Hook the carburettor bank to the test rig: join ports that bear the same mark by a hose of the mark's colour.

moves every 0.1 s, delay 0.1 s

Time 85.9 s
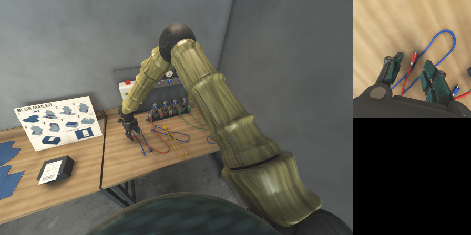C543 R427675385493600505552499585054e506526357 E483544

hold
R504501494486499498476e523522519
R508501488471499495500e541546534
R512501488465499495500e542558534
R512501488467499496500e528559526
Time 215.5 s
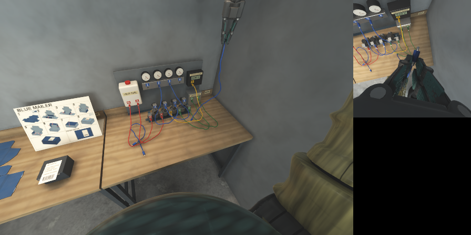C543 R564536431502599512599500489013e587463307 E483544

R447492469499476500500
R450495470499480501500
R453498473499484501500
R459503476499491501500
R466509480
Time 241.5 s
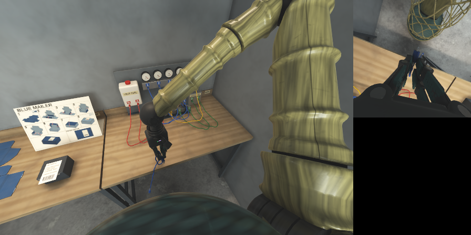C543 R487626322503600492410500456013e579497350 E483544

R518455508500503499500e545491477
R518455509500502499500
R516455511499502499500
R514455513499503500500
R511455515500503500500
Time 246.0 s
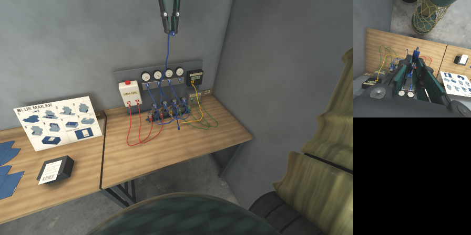C543 R499516374502600492403500475013e603481324 E483544

R506506510500534500500
R506506510500542501500
R505505508500545501500
R504504507500546500500
R503503507500546500500
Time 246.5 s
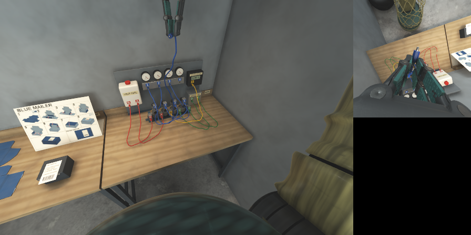C543 R501519379496600491406500534013e604476318 E483544

R503503507500545500500
R504504506500545500500e495486480
R504504506500546500500
R504503507500546501500
R503502507500546500500
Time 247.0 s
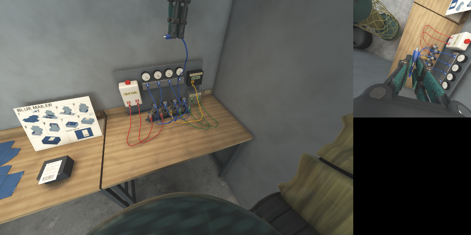C543 R504521383490599496466500594013e601468307 E483544

R503503506500546500500
R503504506500546500500
R504504507501546500500e474481474
R505503508501545500500e472483476
R505504509501545500500e477488484
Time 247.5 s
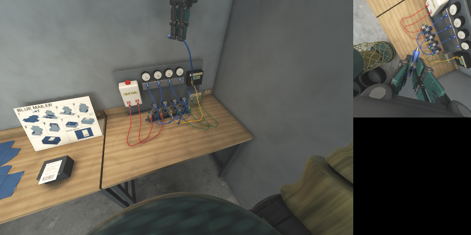C543 R506524387490599505550500586013e590457293 E483544

R505505510500543500500e483494492
R507509511500537500500e484496497
R508519510500523500500e491499502
R508531507e500502507
R511547507e505505513
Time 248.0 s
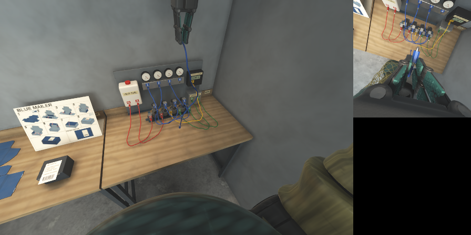C543 R510529392496599511594500534013e581454289 E483544

R516558510e508508518
R522561514e510511521
R526559515e511512523
R531557515e513513523
R535554516e514514523
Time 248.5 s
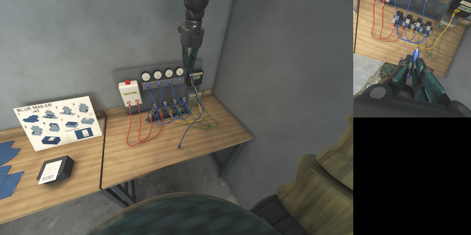C543 R520559399495599511594501533013e585459299 E483544

R538553517e516517524
R540551518e517518524
R540551518e517520524
R539549518e515521525
R535547520e512522526
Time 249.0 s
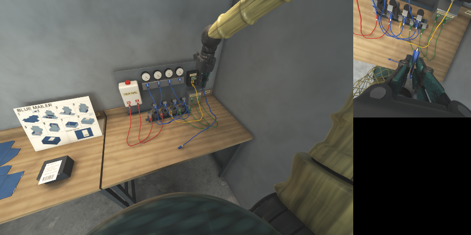C543 R540589408495599511594501533013e594469313 E483544

R529543522e509522528
R517536527e501523530
R503528532e493523531
R487519538501500499500e484522533
R474510543e476521534
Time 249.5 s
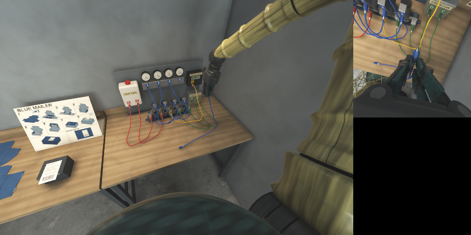C543 R553611422495599510594501533013e597482329 E483544

R463504546e468521534
R456500548e463523533
R453499550e460526533
R453502551e460531533
R457510550e461536533
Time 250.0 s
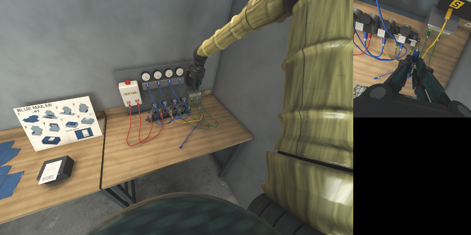C543 R534614447496599510594500533013e580495348 E483544

R464517546e464539531
R475521536e474536525
R486521524
R494512511
R497502503
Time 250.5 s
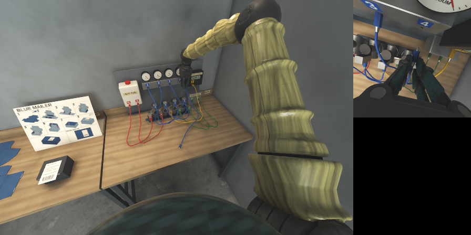C544 R518624468496599510594500533013e563514362 E483544

hold
hold
hold
hold
hold
